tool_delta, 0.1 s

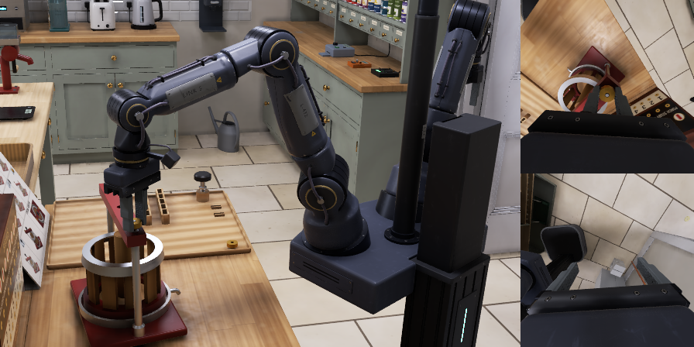R 638 538 2044, 0 100 0, 73 0 68, 110. L -229 568 1207, 0 100 0, -51 0 -86, 27. Base. Camera 1704, 1 36 93, 100 -3 0

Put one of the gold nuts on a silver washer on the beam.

R500500500 L500501500500499560473 B500500500
